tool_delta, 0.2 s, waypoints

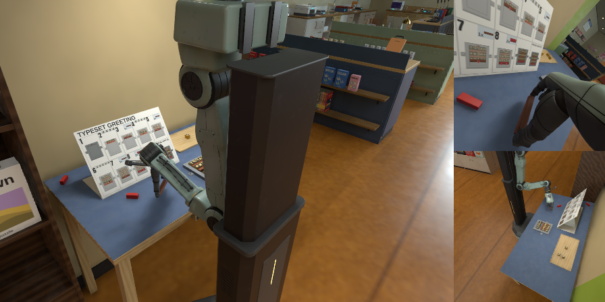R -245 768 982, -1 100 0, 13 0 99, 66, tips 19 -2 149, 19 113 151, 8 54 76, -14 51 68. Base. Camera 835, 2 51 86, 100 -4 0

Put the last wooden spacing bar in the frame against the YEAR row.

R455546501498499523485t501513502i501487502m500500500r500500500 B500500500
